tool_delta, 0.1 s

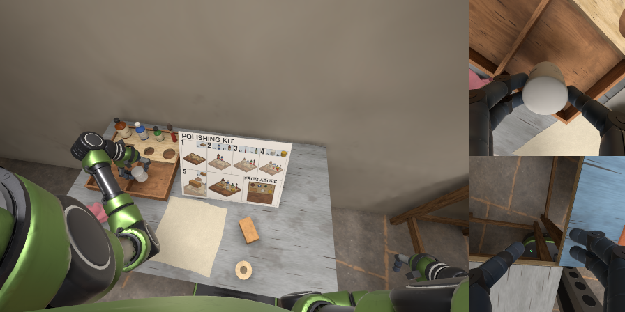R 501 726 12, 11 98 -15, 11 -16 -98, 53, tips 0 -36 146, 12 34 146, -12 34 146. L -394 774 402, 0 100 -1, 91 1 42, 40, tips 0 28 145, 12 -29 146, -12 -29 146. Base. Camera 887, 0 85 53, 100 0 0

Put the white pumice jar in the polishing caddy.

R500500500500500500501t500500500i500500500m500500500 L565522503500501512485t500486496i500513497m500513497 B500500500
